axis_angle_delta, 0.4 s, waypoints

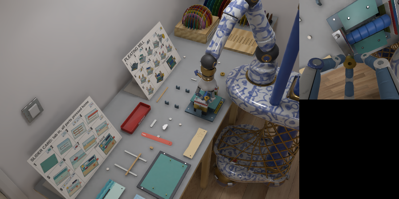R 254 276 145, 0 -1 -100, -83 -55 1, 21, tips 0 -17 145, 17 10 146, -17 10 146. Base. Camera -139 1261 1290, 42 -54 -73, -84 -53 -9

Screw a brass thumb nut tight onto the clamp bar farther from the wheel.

position: 0.1 0.1 -0.9; rotation: 0.84 0.53 0.02 0.5; gripper: 0.7; thumb: 0.0 0.6 -0.2; index: -0.9 -0.5 -0.4; middle: 0.8 -0.4 -0.3
base: 0.0 0.0 0.0
